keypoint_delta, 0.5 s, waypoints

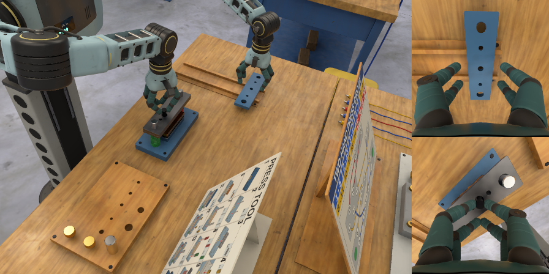R -82 681 727, -1 100 0, -91 0 -41, 11, tips 19 -14 130, 19 13 131, -19 6 128, -19 -6 129. L 222 740 939, 0 100 0, 91 0 -42, 66, tips 19 41 131, 19 -41 131, -19 -41 131, -19 41 131. Camera 803, 5 74 67, 100 -7 0

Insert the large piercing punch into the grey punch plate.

R500508501508500503493500497t500495500i500505500m500505500r500495500 L500500500504500498496500502i500499500m500499500r500500500
